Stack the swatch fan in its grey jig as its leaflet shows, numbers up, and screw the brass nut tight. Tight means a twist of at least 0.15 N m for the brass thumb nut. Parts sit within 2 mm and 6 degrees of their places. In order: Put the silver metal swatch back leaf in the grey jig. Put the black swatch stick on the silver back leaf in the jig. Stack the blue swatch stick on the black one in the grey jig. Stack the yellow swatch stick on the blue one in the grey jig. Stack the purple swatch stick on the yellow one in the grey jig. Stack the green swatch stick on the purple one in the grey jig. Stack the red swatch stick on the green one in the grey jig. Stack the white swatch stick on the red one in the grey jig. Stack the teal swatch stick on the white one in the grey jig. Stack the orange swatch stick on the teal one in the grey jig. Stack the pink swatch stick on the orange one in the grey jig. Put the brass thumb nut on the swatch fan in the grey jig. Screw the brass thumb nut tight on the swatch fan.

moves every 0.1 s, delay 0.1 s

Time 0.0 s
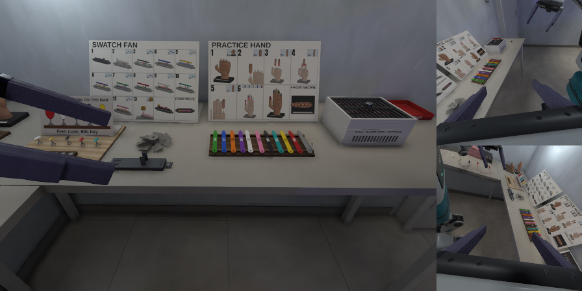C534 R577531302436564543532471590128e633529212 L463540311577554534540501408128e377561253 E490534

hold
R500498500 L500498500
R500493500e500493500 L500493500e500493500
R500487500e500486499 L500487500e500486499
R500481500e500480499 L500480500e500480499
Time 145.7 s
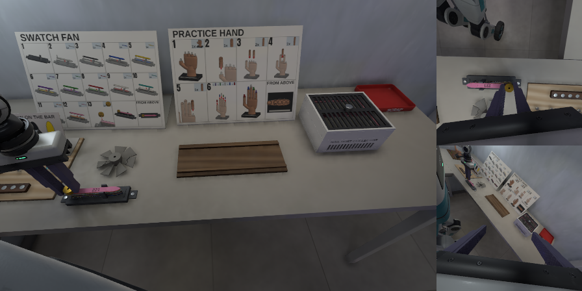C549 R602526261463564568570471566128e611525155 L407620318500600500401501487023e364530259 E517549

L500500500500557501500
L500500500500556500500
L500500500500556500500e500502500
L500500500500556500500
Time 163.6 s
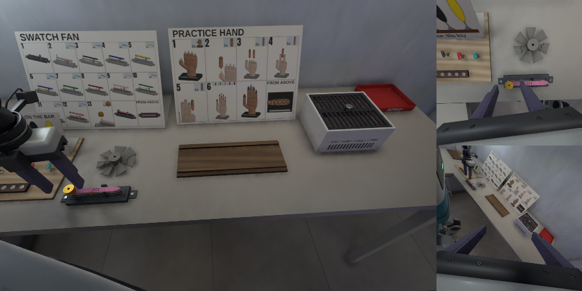C549 R602526261463564568570471566128e611525155 L407613317499600503599501517060e364528256 E517549

L507467483516500508500e499491465
L505480490511500505500
L502494497
hold
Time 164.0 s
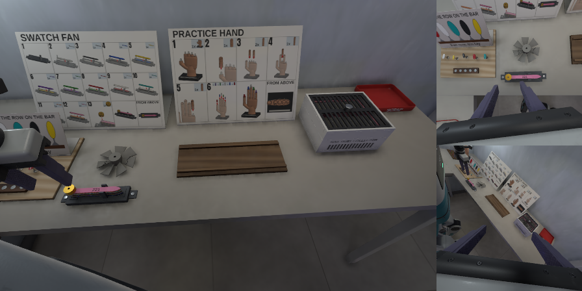C548 R602526261463564568570471566128e611525156 L409600312489597523598506518060e364524244 E517549

hold
hold
hold
hold
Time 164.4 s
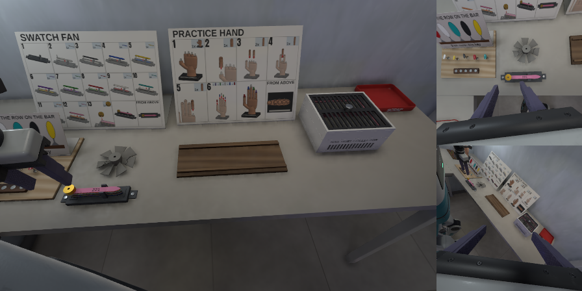C549 R602526261463564568570471566128e611525155 L410600312490597523598506518060e364524244 E517549

hold
hold
hold
hold
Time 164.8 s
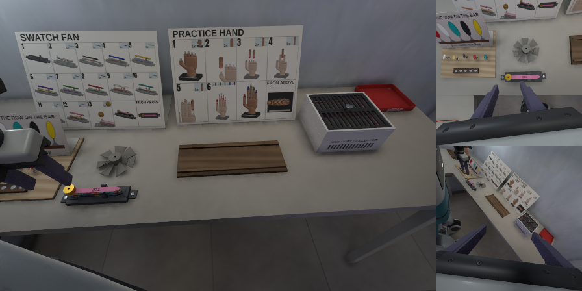C549 R602526261463564568570471566128e611525155 L410600312490597523598506518060e364524244 E517549

hold
hold
hold
hold
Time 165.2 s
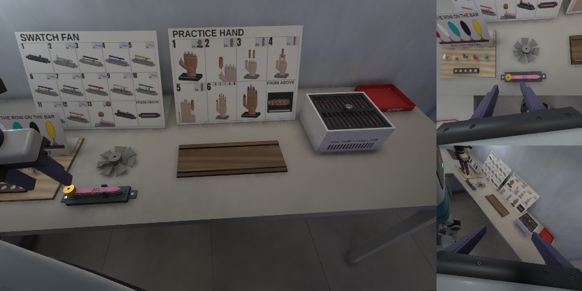C549 R602526261463564568570471566128e611525155 L410600312490597523598506518060e364524244 E517549

done
